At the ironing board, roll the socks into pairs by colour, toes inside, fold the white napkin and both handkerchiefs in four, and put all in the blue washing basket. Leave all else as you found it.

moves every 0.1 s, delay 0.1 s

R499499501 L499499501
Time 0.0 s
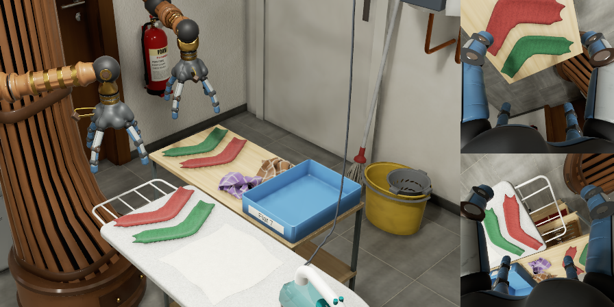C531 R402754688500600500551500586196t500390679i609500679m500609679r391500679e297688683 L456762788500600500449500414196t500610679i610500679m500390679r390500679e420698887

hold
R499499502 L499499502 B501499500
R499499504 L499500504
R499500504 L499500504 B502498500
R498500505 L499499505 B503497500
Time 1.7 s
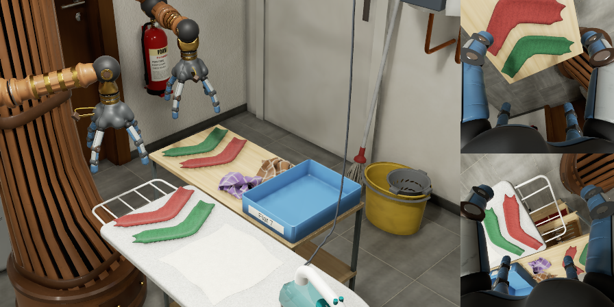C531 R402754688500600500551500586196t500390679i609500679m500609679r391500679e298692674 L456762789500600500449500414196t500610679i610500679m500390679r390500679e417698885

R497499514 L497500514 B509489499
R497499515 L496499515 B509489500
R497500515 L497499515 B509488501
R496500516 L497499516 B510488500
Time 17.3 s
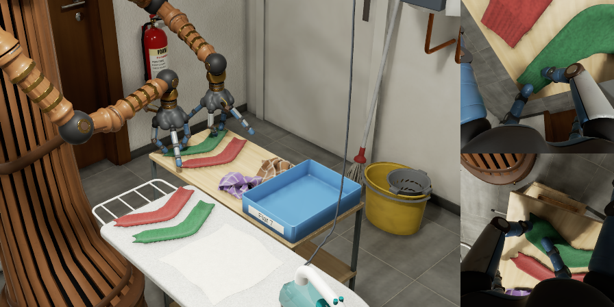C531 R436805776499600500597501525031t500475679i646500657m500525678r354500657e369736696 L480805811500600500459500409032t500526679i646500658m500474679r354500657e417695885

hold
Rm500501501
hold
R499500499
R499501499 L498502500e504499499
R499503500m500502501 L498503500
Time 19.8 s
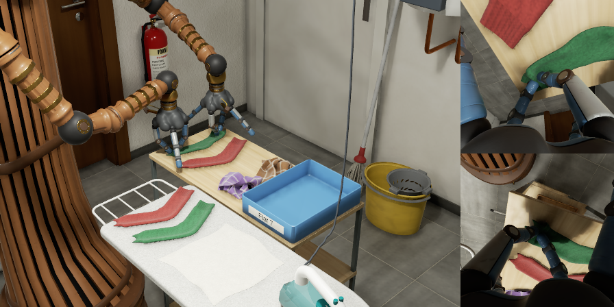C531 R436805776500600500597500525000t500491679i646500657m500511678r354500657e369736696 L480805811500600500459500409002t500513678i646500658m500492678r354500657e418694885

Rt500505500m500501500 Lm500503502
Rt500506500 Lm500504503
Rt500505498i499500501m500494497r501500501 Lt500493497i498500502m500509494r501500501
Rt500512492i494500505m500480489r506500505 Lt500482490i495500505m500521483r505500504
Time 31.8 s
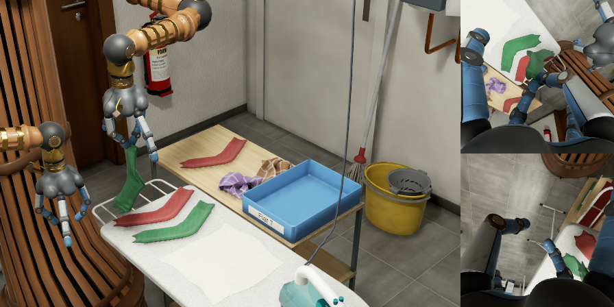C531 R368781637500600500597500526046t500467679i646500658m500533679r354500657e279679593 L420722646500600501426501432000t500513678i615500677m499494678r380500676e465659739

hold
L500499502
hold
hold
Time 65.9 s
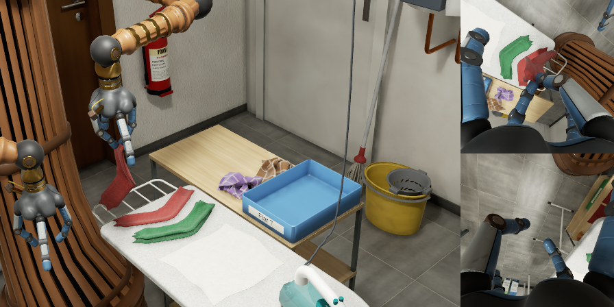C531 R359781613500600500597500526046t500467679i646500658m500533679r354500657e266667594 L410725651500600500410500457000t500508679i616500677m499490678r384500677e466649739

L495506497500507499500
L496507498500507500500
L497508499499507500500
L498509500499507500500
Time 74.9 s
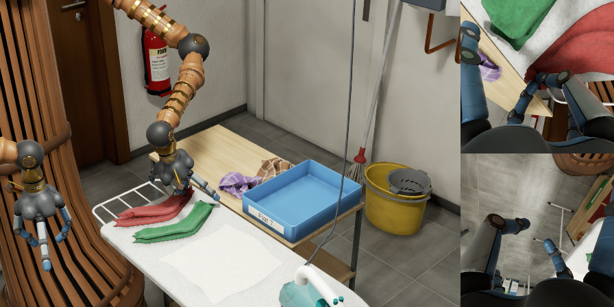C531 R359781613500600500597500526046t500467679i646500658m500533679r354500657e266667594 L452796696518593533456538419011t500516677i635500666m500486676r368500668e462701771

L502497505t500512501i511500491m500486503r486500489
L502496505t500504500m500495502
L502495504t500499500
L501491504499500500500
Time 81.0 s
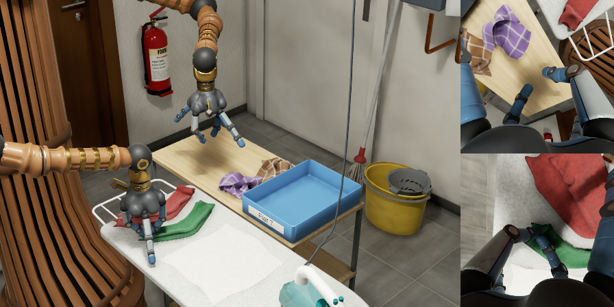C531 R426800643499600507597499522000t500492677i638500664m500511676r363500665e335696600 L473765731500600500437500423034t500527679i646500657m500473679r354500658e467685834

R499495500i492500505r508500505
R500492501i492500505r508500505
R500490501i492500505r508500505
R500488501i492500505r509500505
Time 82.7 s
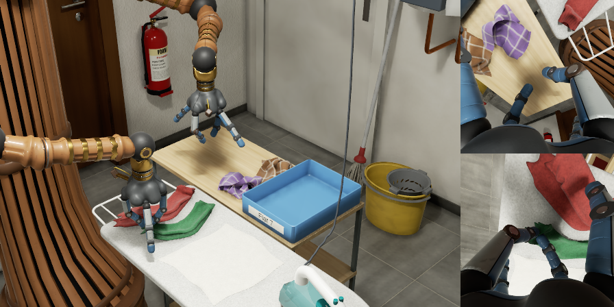C531 R427791644494600505597505522000t500492677i616500677m500511676r385500677e340691598 L473765731500600500437500423034t500527679i646500657m500473679r354500658e467685834

R506493502497499511500
R507493503496499513500
R508494503496499513500
R507496503496499513500
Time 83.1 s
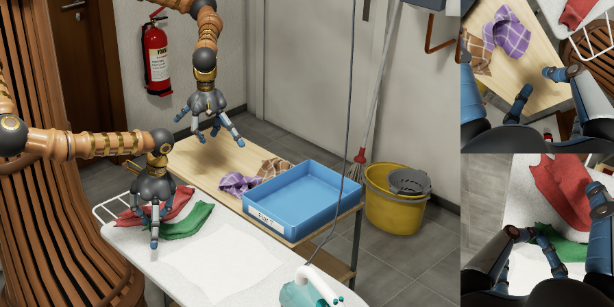C531 R429788644475597501594524523000t500492677i616500677m500511676r385500677e355688603 L473765731500600500437500423034t500527679i646500657m500473679r354500658e467685834

R507498503496499513500
R508500502496499513500
R508501502496499513500
R508502503495499513500
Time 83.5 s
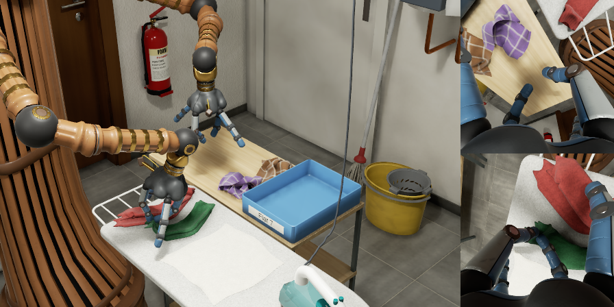C531 R433788645456590495587544522000t500492677i616500677m500511676r385500677e372687613 L473765731500600500437500423034t500527679i646500657m500473679r354500658e467685834

R508503503495499513500
R508504503496500512500
R508506502497499511500
R506506502497499509500
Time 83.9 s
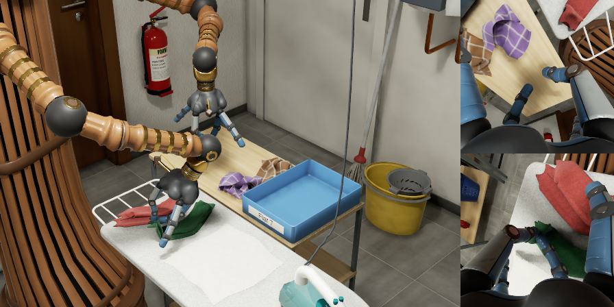C531 R436790646440579491577561520000t500491677i616500677m500511675r385500677e387689628 L473765731500600500437500423034t500527679i646500657m500473679r354500658e467685835

R503504501497499506500
R501501500498499504500
R499500500
hold
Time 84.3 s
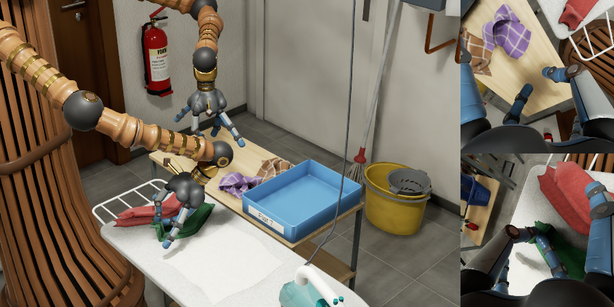C531 R438791646434574488572567519000t500491677i616500677m500510675r385500677e392690636 L473765731500600500437500423034t500527679i646500657m500473679r354500658e467685834

hold
hold
hold
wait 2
R498500498
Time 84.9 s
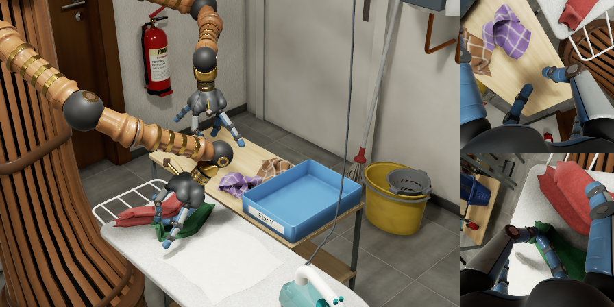C531 R438791646434574488572567519000t500491677i616500677m500510675r385500677e392690636 L473765731500600500437500423034t500527679i646500657m500473679r354500658e467685835

hold
hold
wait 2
R500499501
R503499501500500499500
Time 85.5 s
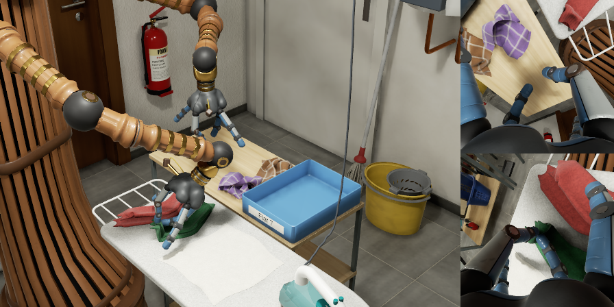C531 R438791646434574488572567519000t500491677i616500677m500510675r385500677e393690637 L473765731500600500437500423034t500527679i646500657m500473679r354500658e467685835

R507500502500500498500
R509501502500500498500
R510502503501500497500
R511503503501500495500
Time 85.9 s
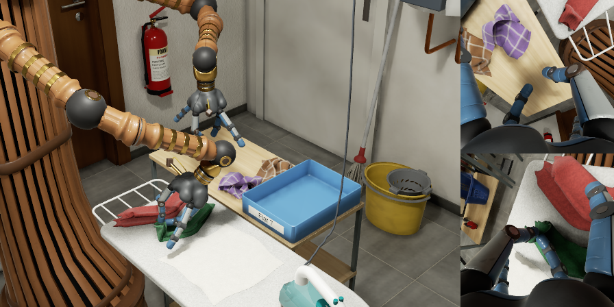C531 R442792647436576488574565519000t500491677i616500677m500510675r385500677e395690640 L473765731500600500437500423034t500527679i646500657m500473679r354500658e467685835

R510504503501500494500e504497504
R508505502502500493500
R506503501502501494500
R503502500501501496500
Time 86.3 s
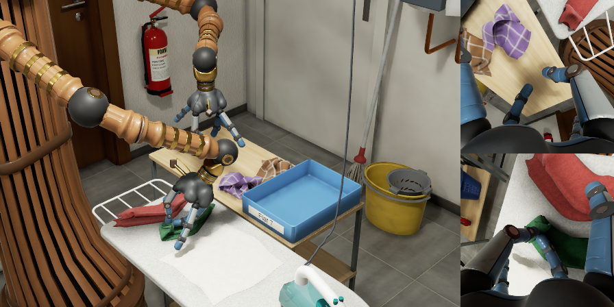C531 R447794648443581490579558520000t500491677i616500677m500511675r385500677e395689639 L473765731500600500437500423034t500527679i646500657m500473679r354500658e467685835

hold
R499499500500500499500
hold
hold
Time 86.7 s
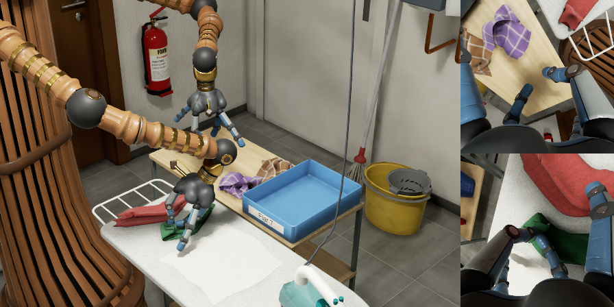C531 R448795648445583491581556520000t500491677i616500677m500511675r385500677e394689638 L473765731500600500437500423034t500527679i646500657m500473679r354500658e467685835

R498498500500500499500t500520486m500474481
R499497500500500498500t500511491i507500496m500484488r492500496
R499494500501500497500t500492498i520500488m500504498r483500491
R499492500502500495500t500483501i521500487m500519503r472500482
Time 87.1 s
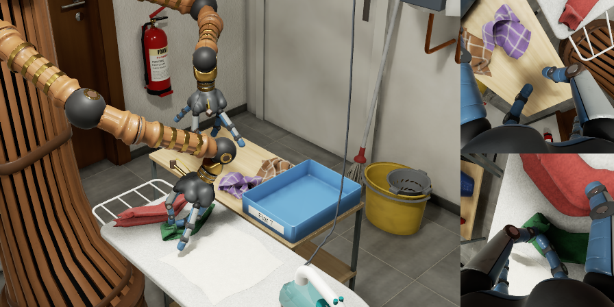C531 R448794648446584491582554520000t500491677i619500676m500510675r381500675e393688635 L473765731500600500437500423034t500527679i646500657m500473679r354500658e467685835

R499490500502500493500t500479502i516500489m500523505r477500484
R499489500502500491500t500482503i513500490
R498489499503501489500t500491501m500508502r494500495
R496489499504501488500t500497501i507500494
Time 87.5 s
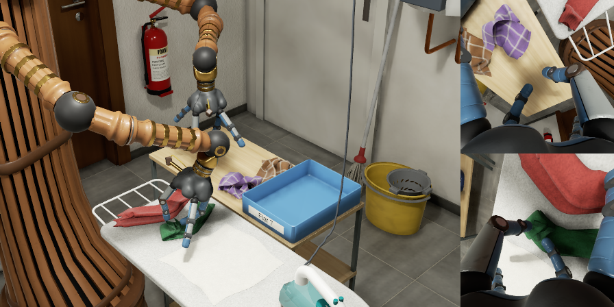C531 R449790649457590493587543521043t500469678i641500661m500531679r356500659e385686624 L473765731500600500437500423034t500527679i646500657m500473679r354500658e467685835

R494489498504501487500i504500497e473495470
R493489498503501486500t500501500
R492491498503501487500
R492493499503500490500
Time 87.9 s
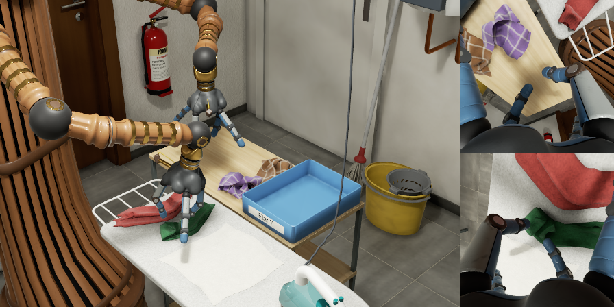C531 R448786648476597497595524522045t500468679i647500657m500532679r354500657e371684610 L473765731500600500437500423034t500527679i646500657m500473679r354500658e467686835

R494495499503500493500
R496496499502500496500
R497498500
hold
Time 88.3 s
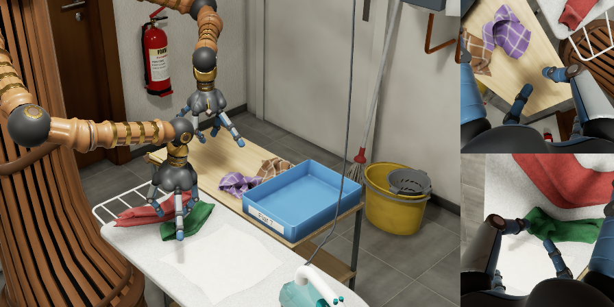C531 R446784648486599500596514522044t500468679i646500657m500532679r354500657e364684606 L473765731500600500437500423034t500527679i646500657m500473679r354500658e467686835

hold
hold
R496499499500500499500t500497500m500503500
R493499498t500493500m500507500
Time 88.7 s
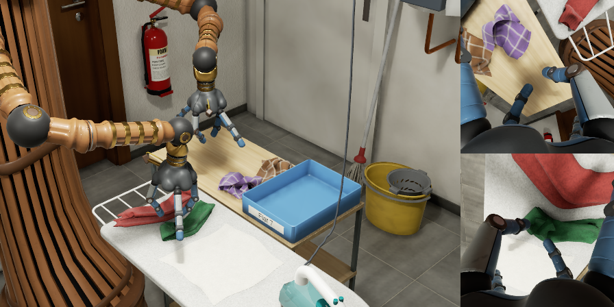C531 R446784648486599500596514522044t500468679i646500657m500532679r354500657e364685606 L473765731500600500437500423034t500527679i646500657m500473679r354500658e467686835

R487500496501499498500
R483501494501499497500
R481502493501499497500
R480502494501498497500e480500490
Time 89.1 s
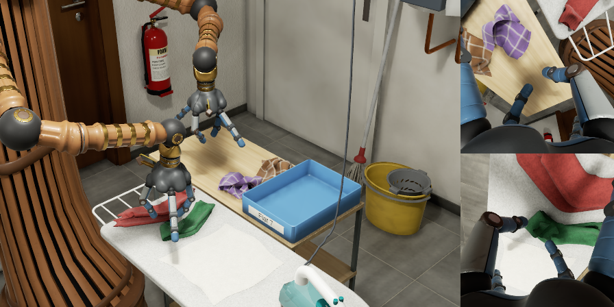C531 R440784646489599501597510524057t500462679i646500657m500538679r354500657e355686602 L473765731500600500437500423034t500527679i646500657m500473679r354500658e467686835

R482504494501498496500e480500491
R484505494501498496500
R485506496501498497500
R488506496501499497500
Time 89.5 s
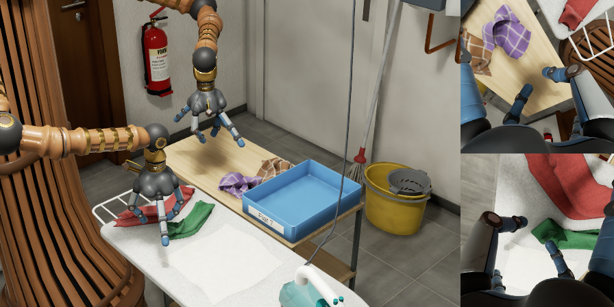C531 R433787643495600502596504527058t500461679i646500657m500539679r354500657e346686598 L473765731500600500437500423034t500527679i646500657m500473679r354500658e467685835

R490507497501499497500
R492509498501499497500
R494512499501499498500
R497515500
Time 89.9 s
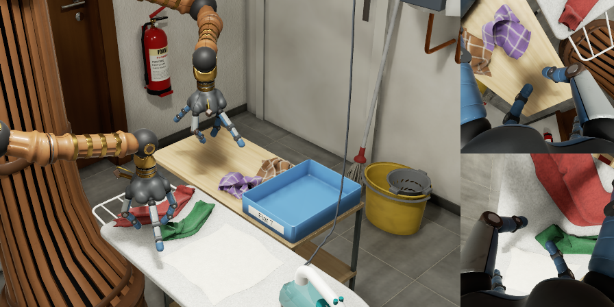C531 R430791642499600504596500528058t500461679i646500657m500539679r354500657e340689597 L473765731500600500437500423034t500527679i646500657m500473679r354500658e467685835

R503511502
R509504504
R514500505
R516500506
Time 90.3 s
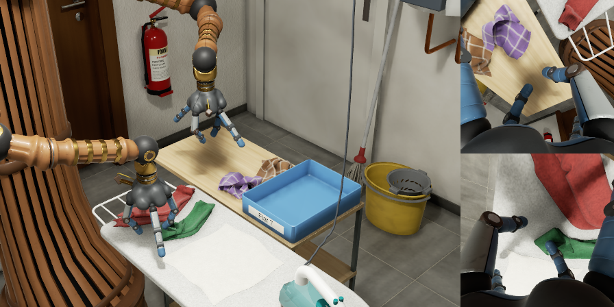C531 R432795643499600504596500529058t500461679i646500657m500539679r354500657e343691600 L473765731500600500437500423034t500527679i646500657m500473679r354500658e467685834

R516499506
R515499505e518499507
R513498505e517497506
R511498504
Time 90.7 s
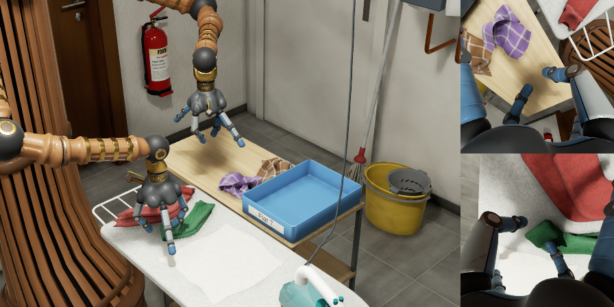C531 R440795645499600504596500529058t500461679i646500657m500539679r354500657e350691602 L473765731500600500437500423034t500527679i646500657m500473679r354500658e467685834

R507498503
R503498501
R501499501
hold
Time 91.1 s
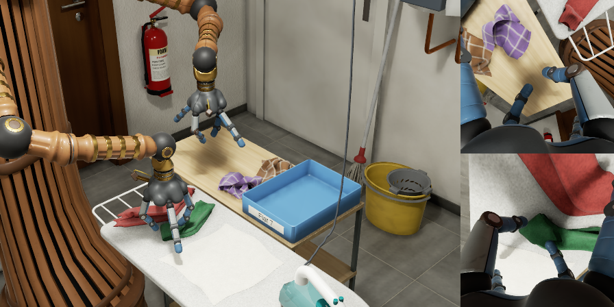C531 R443794646499600504596500529058t500461679i646500657m500539679r354500657e353691603 L473765731500600500437500423034t500527679i646500657m500473679r354500658e467685834

hold
hold
R498501500
R498502500
R497504499
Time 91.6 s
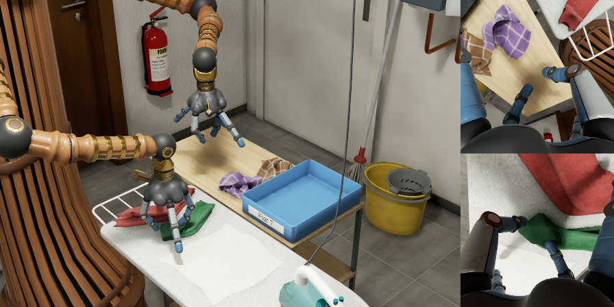C531 R443795646499600504596500529058t500461679i646500657m500539679r354500657e353691603 L473765731500600500437500423034t500527679i646500657m500473679r354500658e467685835

R495506499
R492505498
R490503497
R488501497
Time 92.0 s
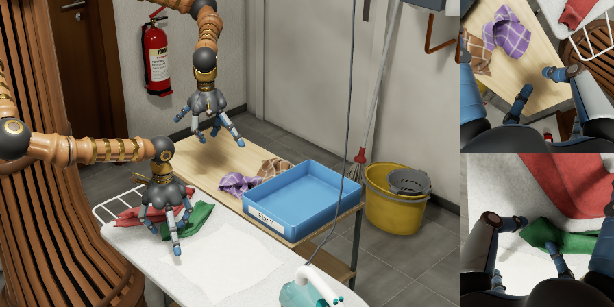C531 R441797646499600504596500529058t500461679i646500657m500539679r354500657e350692603 L473765731500600500437500423034t500527679i646500657m500473679r354500658e467685835

R487500497
R487499496
R488499496
R489499497
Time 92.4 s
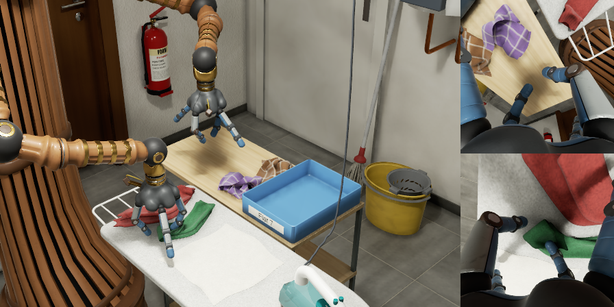C531 R435797644500600504596499529058t500461679i646500657m500539679r354500657e345692601 L473765731500600500437500423034t500527679i646500657m500473679r354500658e467685835

R490499498
R493499498
R496499499
hold
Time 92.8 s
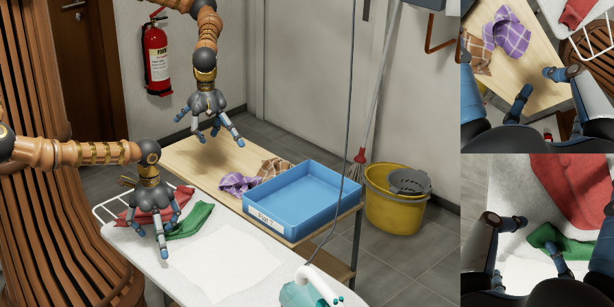C531 R432797643500600504596499529058t500461679i646500657m500539679r354500657e342692600 L473765731500600500437500423034t500527679i646500657m500473679r354500658e467685834

R498499500
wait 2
R499498501
R500495501
R501492501
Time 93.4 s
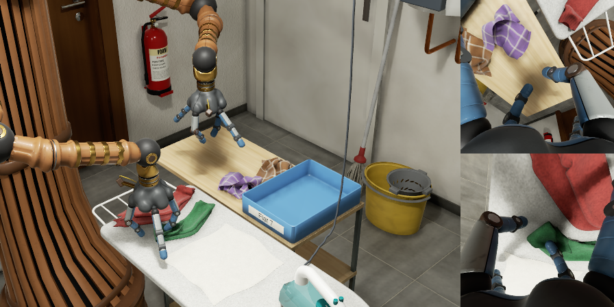C531 R432797643499600504596499529058t500461679i646500657m500539679r354500657e342692600 L473765731500600500437500423034t500527679i646500657m500473679r354500658e467685834

R502490501e507493499
R505493502
R509497503
R512499505
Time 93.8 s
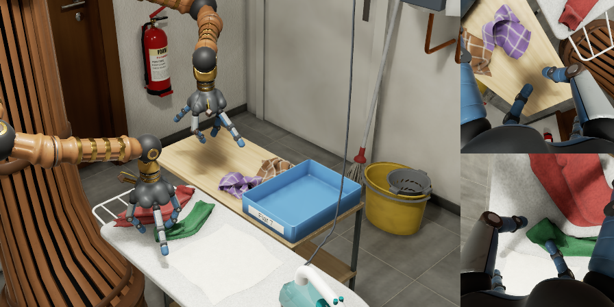C531 R434794644499600504596500529058t500461679i646500657m500539679r354500657e345690600 L473765731500600500437500423034t500527679i646500657m500473679r354500658e467685834

R514499505
R513500505
R511501504
R507504503
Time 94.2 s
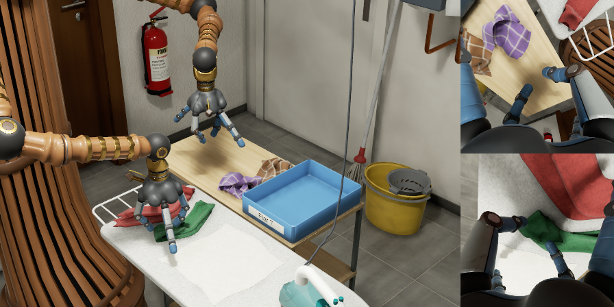C531 R440794645499600504596500529058t500461679i646500657m500539679r354500657e351691603 L473765731500600500437500423034t500527679i646500657m500473679r354500658e467685834

R504507502
R501507501
R500504501
R500502500
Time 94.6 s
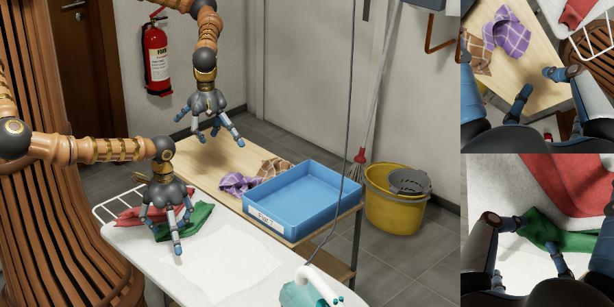C531 R442797646499600504596500529058t500461679i646500657m500539679r354500657e352692604 L473765731500600500437500423034t500527679i646500657m500473679r354500658e467685835

hold
hold
hold
R499498500499500501500
R499497500499500503500
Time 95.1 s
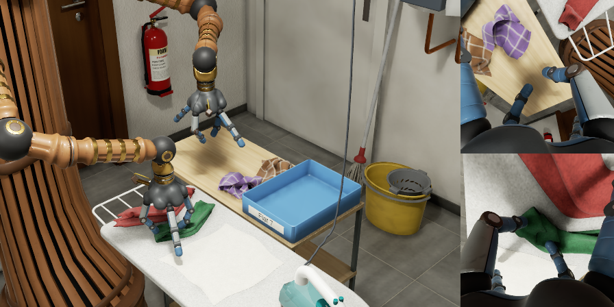C531 R443797646499600504596500529058t500461679i646500657m500539679r354500657e353692604 L473765731500600500437500423034t500527679i646500657m500473679r354500658e467685835

R500497500498500507500
R501496501497500510500
R501496502496499512500
R501496501496499513500
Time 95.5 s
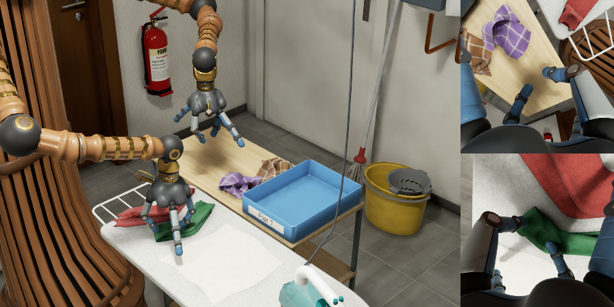C531 R443796646487599500595512529058t500461679i646500657m500539679r354500657e363690608 L473765731500600500437500423034t500527679i646500657m500473679r354500658e467685834

R500497500497500509500
R497498500498500504500e513496506
R493499498
R490499497
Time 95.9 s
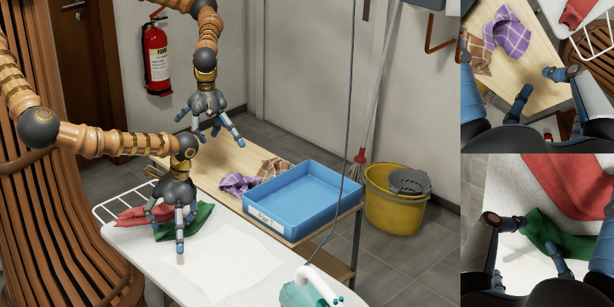C531 R442795646476597496593524529058t500461679i646500657m500539679r354500657e368688611 L473765731500600500437500423034t500527679i646500657m500473679r354500658e467686835

R487499496
R486500496
R486500497
R487500497
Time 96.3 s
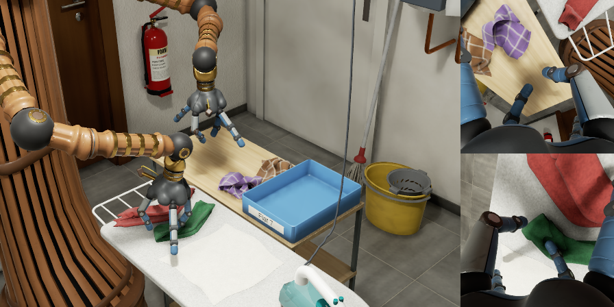C531 R437795644477597496593524529058t500461679i646500657m500539679r354500657e363689608 L473765731500600500437500423034t500527679i646500657m500473679r354500658e467685835

R490499498
R494499498
R497499499
hold
